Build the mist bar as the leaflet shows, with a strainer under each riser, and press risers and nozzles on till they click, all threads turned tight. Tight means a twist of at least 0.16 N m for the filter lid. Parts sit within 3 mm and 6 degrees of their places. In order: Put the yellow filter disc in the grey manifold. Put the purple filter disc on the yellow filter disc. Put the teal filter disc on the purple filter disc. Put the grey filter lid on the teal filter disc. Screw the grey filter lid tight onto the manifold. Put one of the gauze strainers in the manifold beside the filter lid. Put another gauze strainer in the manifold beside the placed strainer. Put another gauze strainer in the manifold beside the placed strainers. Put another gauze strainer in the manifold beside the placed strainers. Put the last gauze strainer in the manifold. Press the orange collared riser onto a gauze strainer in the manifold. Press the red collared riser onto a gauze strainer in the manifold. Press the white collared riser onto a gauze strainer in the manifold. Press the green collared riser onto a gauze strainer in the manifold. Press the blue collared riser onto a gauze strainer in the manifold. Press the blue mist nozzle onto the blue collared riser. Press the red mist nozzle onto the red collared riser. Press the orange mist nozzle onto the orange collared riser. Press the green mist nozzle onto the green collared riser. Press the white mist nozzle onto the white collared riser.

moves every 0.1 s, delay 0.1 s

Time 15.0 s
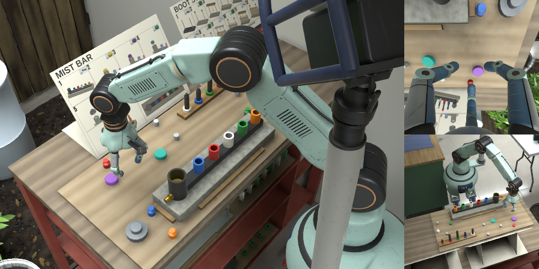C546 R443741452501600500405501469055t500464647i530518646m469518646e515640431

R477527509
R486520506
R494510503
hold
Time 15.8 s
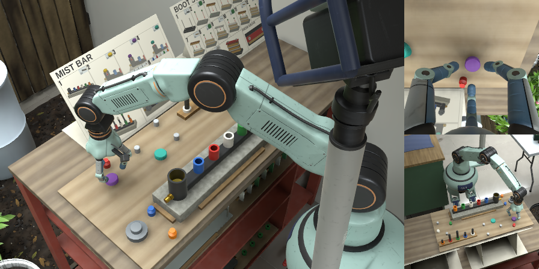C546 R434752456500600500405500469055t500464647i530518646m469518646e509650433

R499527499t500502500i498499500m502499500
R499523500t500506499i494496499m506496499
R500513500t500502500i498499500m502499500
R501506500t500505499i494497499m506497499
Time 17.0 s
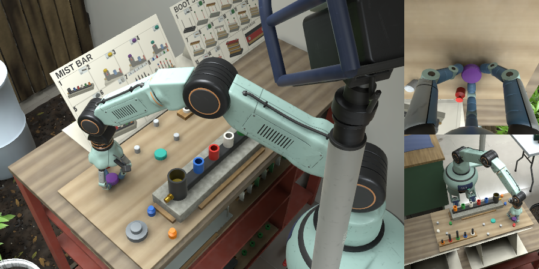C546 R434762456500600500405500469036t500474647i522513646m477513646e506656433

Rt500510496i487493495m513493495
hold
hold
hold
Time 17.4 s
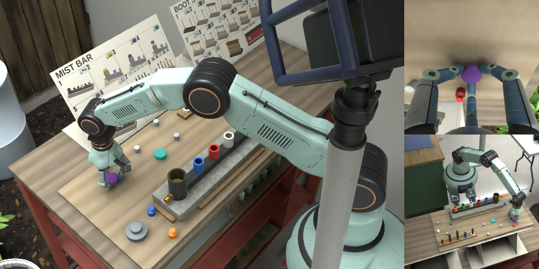C546 R434762456500600500405500469034t500475646i522512646m478512646e506656433

R502487499
R507474497
R518466493
R528464490
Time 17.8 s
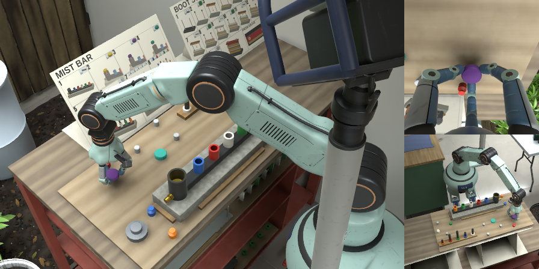C546 R438753454500600500405500469034t500475646i521512646m478512646e511647432

R534464488
R538466486
R539468486
R540470485
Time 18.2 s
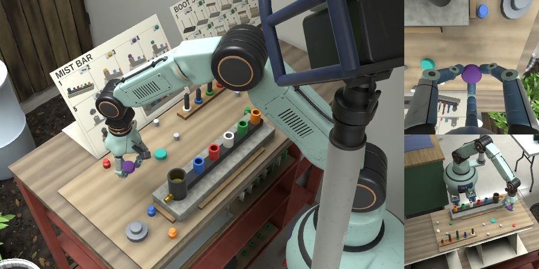C546 R454738449499600501405499469034t500475646i521512646m478512646e524628428

R541473485
R543475485
R544478484
R544482484
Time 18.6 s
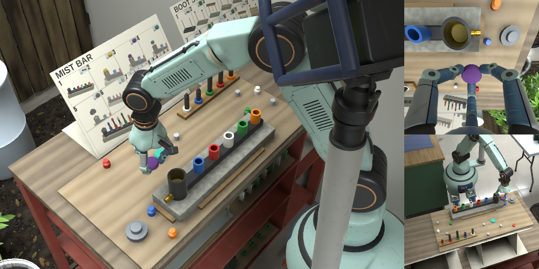C546 R472727442499600501405499469034t500475646i521512646m478512646e541614423

R537492486
R528501490
R515504495
R505502498
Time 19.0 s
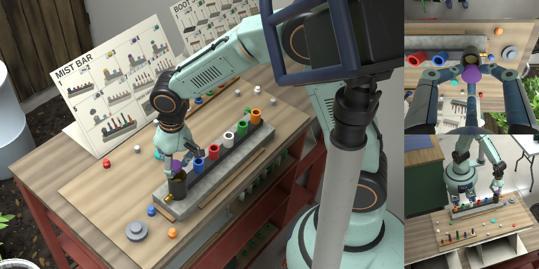C546 R484726438499600500405500469034t500475646i521512646m478512646e550609420

hold
hold
R500506500
R500512500
R500514500
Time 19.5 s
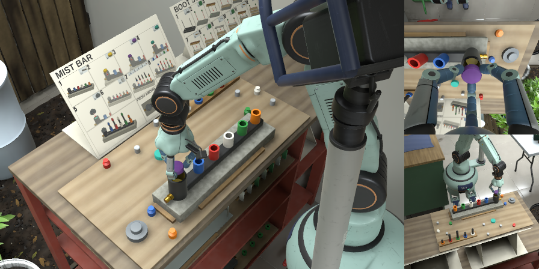C546 R484728437500600500405500469034t500475646i521512646m478512646e549610420

R499512500
R500508500
R500506500
R500504500
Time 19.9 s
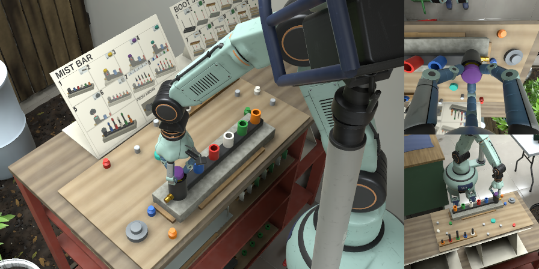C546 R484732437500600500405500469034t500475646i521512646m478512646e546611421

hold
hold
R500500500
hold
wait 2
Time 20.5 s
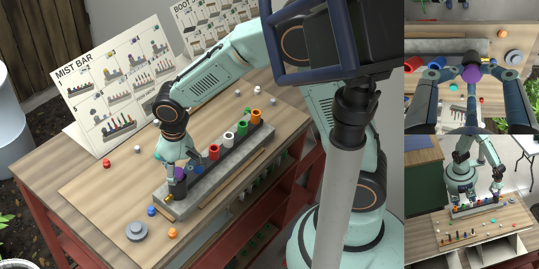C546 R484732437500600500405500469035t500474646i522512646m478512646e547611421

Rt500505498i493496497m508496497
Rt500501500i499499500m501499500
Rt500498500i501501500m498501500
Rt500496500i503502500m497502500
Rt500496500i503502500m496502500
Ri503502500
Rt500499500
Rt500499500i502501500m499501500
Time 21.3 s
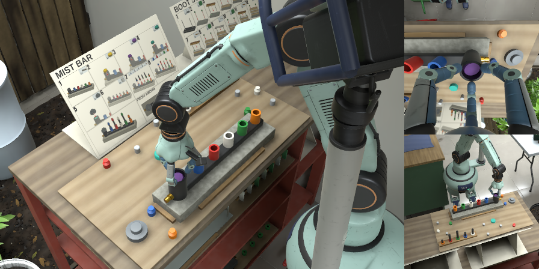C546 R484732437500600500405500469043t500470646i525514646m474514646e547611421

R499496502t500495500i505503500m496503500
R498487506m496503500
R494484516m496502500
R489491532t500498500m498501500
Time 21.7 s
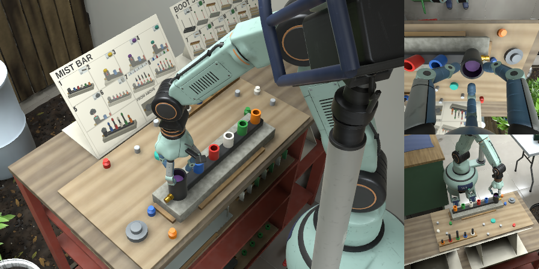C546 R483729439500600500405500469052t500466646i530517646m471517646e548611422

R484503545
R482512549
R483518547500500500500
R484522545
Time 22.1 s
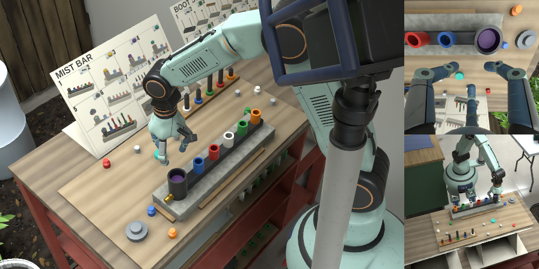C546 R477731458500600500405500469055t500464646i530517646m470518646e539618431

R485527543
R486533540
R488536533
R492534521
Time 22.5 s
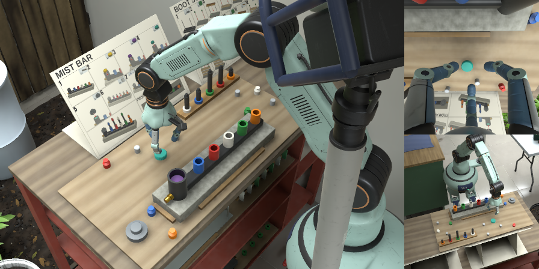C546 R470743476501600499405500469055t500464646i530517646m470518646e529630442

R496528510
R498515504
hold
hold
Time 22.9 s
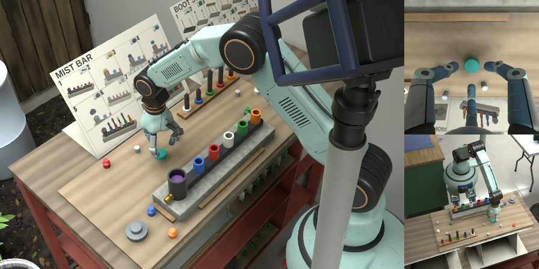C546 R469753480500600500405500469055t500464646i531517646m470518646e526635445

R500513500
R500525500
R500525500t500503499i496498499m505497499
R500516500t500503500i498499500m502499500
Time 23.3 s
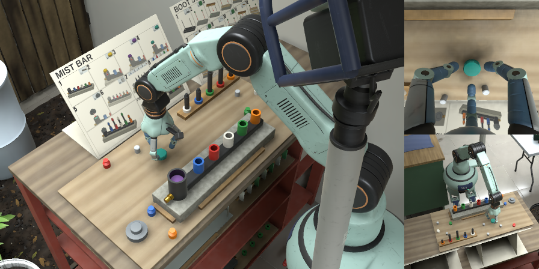C546 R469759480500600500405500469055t500465646i530517646m470517646e523639446

R500508500i496498499m504498499
Ri500500501m500500501
Rt500502499i496498499m505497499
Rt500504501i498499501m503498501
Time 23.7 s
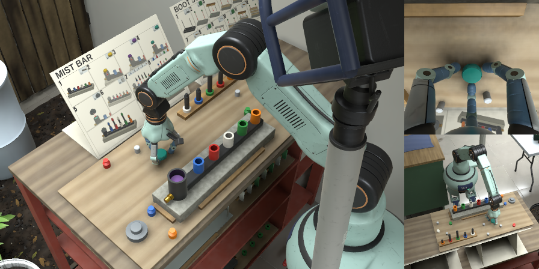C546 R469762480500600500405500469048t500467646i528516646m473516646e523640447

Rt500509500i497498500m504498500
Rt500503501i497498501m503498501
Rt500505500i496498500m504498500
Ri496498500
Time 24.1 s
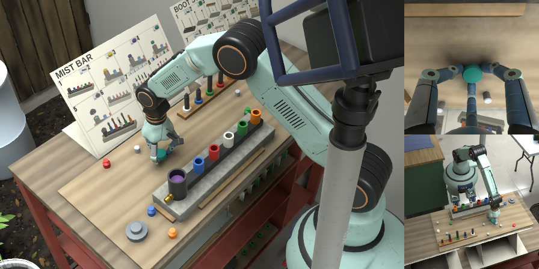C546 R469762480500600500405500469038t500474647i524514646m477513647e523640447

Rt500502499i498499499m502499499
Rt500505498i494496497m507496497
Rt500508496i489493495m512493495
Rt500509496i488493495m512493494
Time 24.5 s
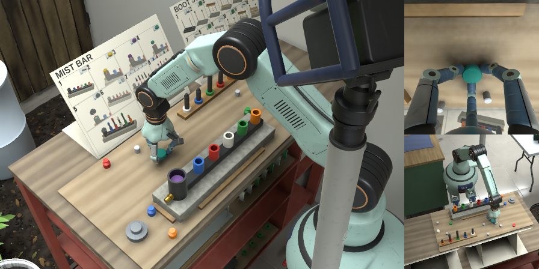C546 R469762480500600500405500469034t500475646i523513646m479512646e523640447

Rm511494495
hold
hold
R501488499
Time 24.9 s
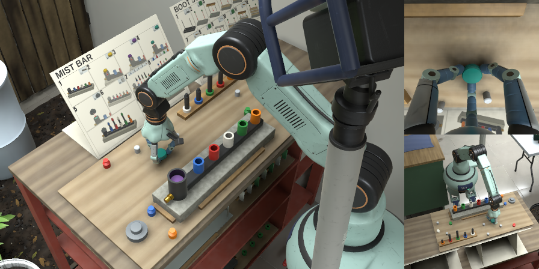C546 R469762480500600500405500469034t500476646i523513646m480512646e523640447

R501474497
R504464489
R507461481
R509462474
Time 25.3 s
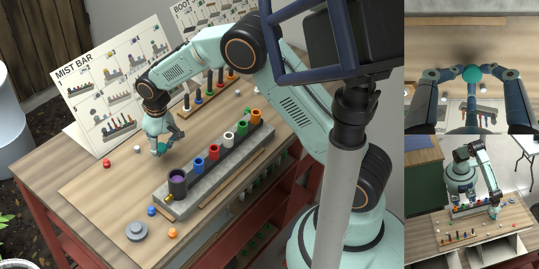C546 R470749476500600500405500469034t500476646i523513646m480512646e529630442

R511465469
R513468467
R513470465
R513473463
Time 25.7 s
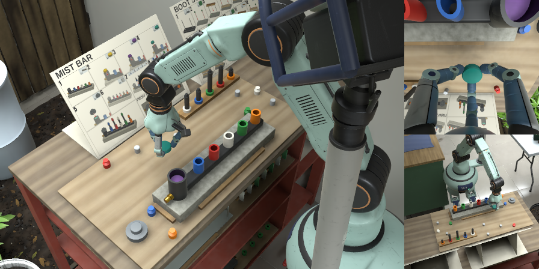C546 R476734462499600501405500469034t500476646i523513646m480512646e538619432

R514476461
R515479460
R514483460
R512493466
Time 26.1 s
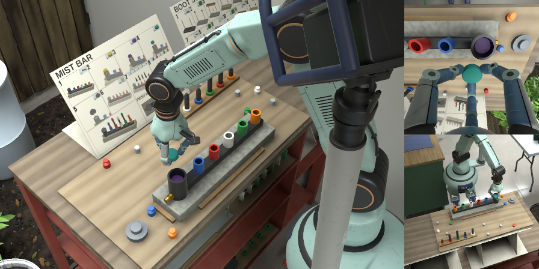C546 R482725445500600501405500469034t500476646i523513646m480512646e548610422

R509503475
R505505487
R501502496
hold
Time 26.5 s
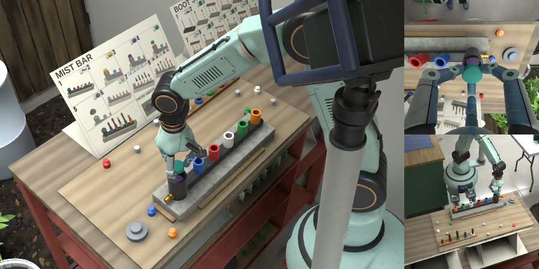C546 R484726438500600500405500469034t500476646i523513646m480512646e550609420

hold
R500507499
R500513499
R499514500
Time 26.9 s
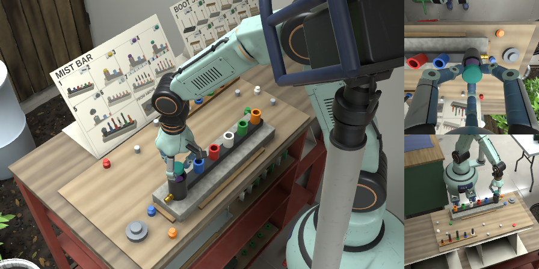C546 R484729438500600500405500469034t500476646i523513646m480512646e549610421

R499511500
R500508500
R501507500
R500504500
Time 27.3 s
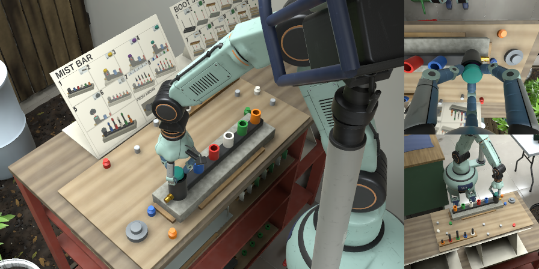C546 R484733438500600500405500469033t500475646i523513646m480512646e546611421

hold
hold
R500500500
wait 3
Rt500505499i493496498m506496498
Rt500501500i499499500m501499500
Rt500498500i501501500m499501500
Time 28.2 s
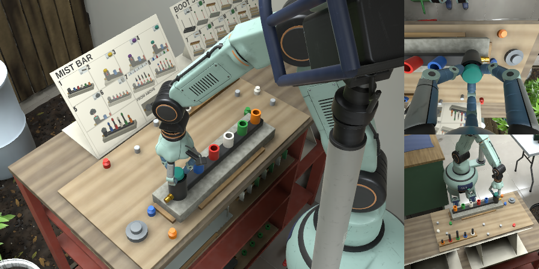C546 R484732438500600500405500469034t500475646i523513646m479512646e546611421

Rt500497500i503502500m497502500
Rt500496500i504502500m496502500
Rt500497500i503502500m497502500
Rm496502500
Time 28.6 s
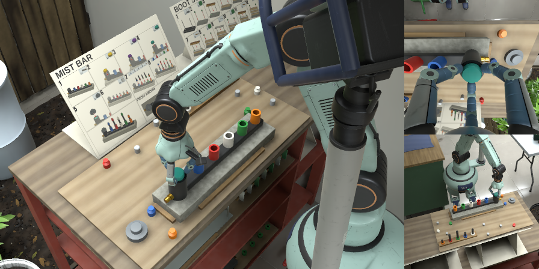C546 R484733438500600500405500469041t500471646i526514646m476513646e546611421

Rt500498500m497502500
R499496499t500499500
R497487497
R491483492
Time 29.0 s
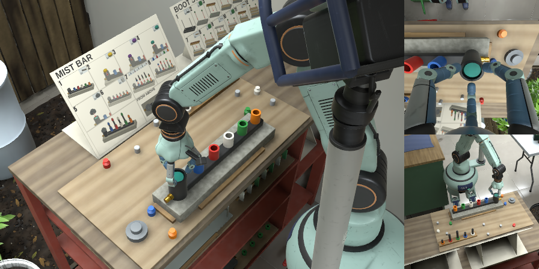C546 R484731437500600500405500469046t500469646i527515646m473515646e547611421

R480488481
R471497472
R467506469
R468513470
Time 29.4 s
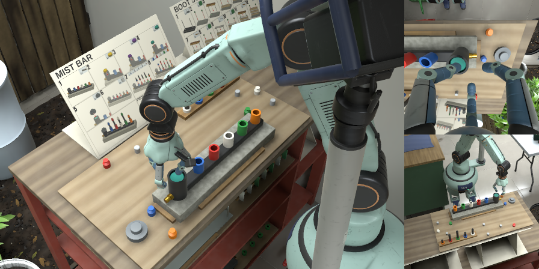C546 R475727428500600500405500469046t500469646i527515646m473516646e541613418

R469519471
R472524474
R474530476
R479532481
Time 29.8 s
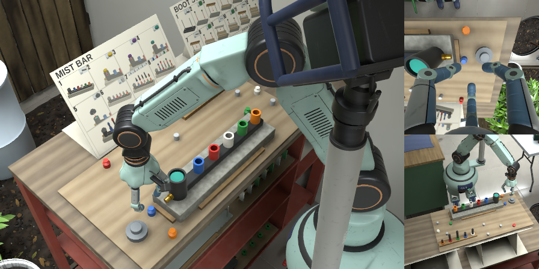C546 R462736416501600500405501469046t500469646i527515646m473516646e528622414

R488531488
R494524495
R499512498
R500503500
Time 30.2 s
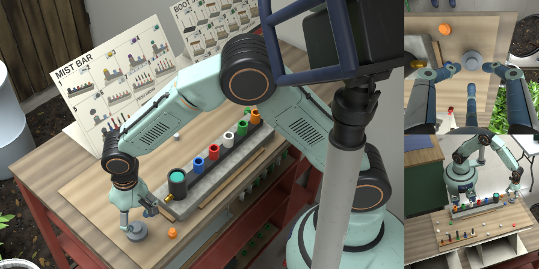C546 R457748412500600500405500469046t500469646i527515646m473516646e521627413

hold
hold
R501514500
R501526500t500502500i498499500m502499500
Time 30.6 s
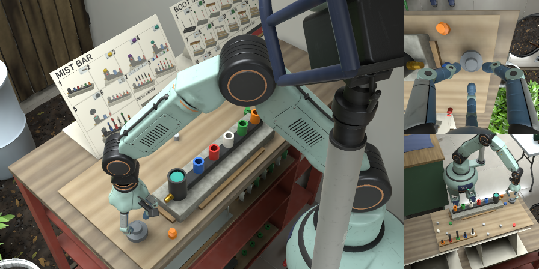C546 R457749412500600500405500469046t500469646i527515646m473516646e520628413

R500525500t500503499i497498499m503498499
R500516500t500502501i498499501m502499501
R501508500t500502500i497498500m503499500
Rt500500501i500500501m500500501
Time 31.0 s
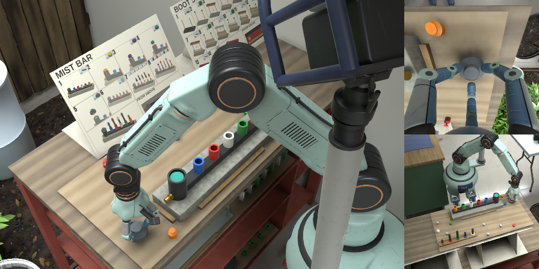C546 R457758412500600500405500469042t500471646i525514646m475514646e517632413

hold
Rt500505500i496498500m503498500
Rm504498500
Rt500506500m504498500
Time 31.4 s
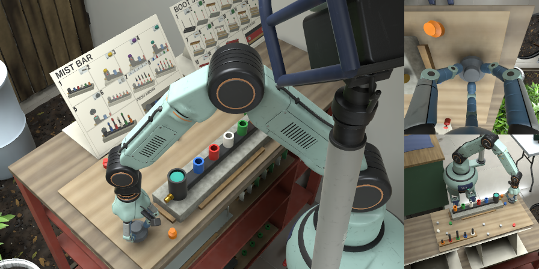C546 R457758412500600500405500469035t500475647i522513646m477513646e517632413

Rt500505500i496498500m504498500
Rt500502500i496498500m504497500
Rt500500499m504497500
Rt500505498i496498498m503498498
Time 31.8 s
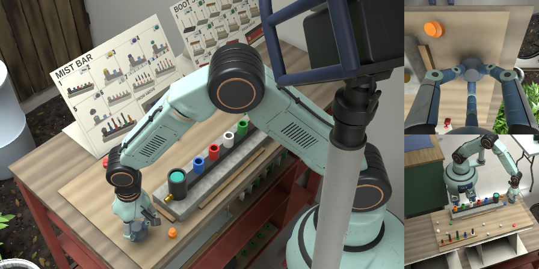C546 R457758412500600500405500469028t500478647i519511646m481511646e517632413

Rt500509496i492495496m507496496
Rt500512495i489493494m511494494
Rt500511496
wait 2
R500486500t500509496
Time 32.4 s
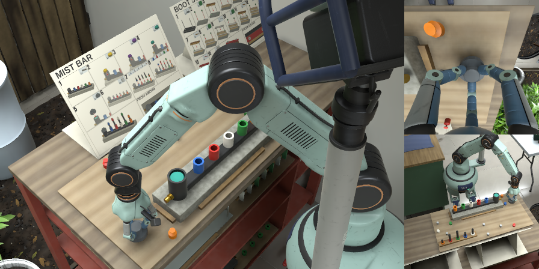C546 R457758412500600500405500469026t500480646i518511646m482511646e517632413

R501471502
R506458506
R511453510
R518453517
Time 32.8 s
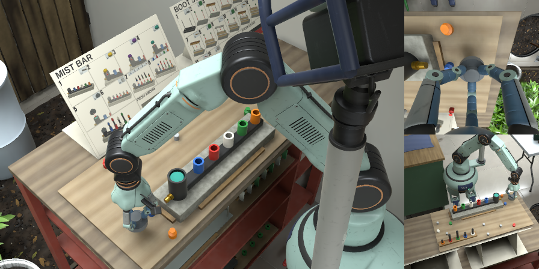C546 R460742414500600500405499469026t500480646i518511646m482511646e526623414

R524458523
R528463527
R531467530
R533473531
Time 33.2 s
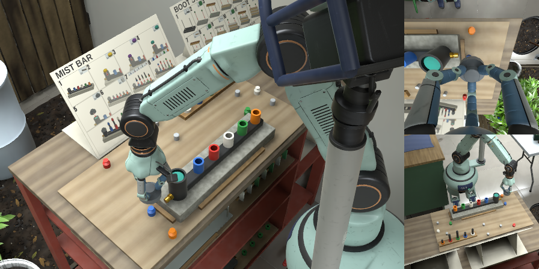C546 R471725425499600500405499469026t500480646i518511646m482511646e542612417

R534479532
R529491528
R522502521
R511505511
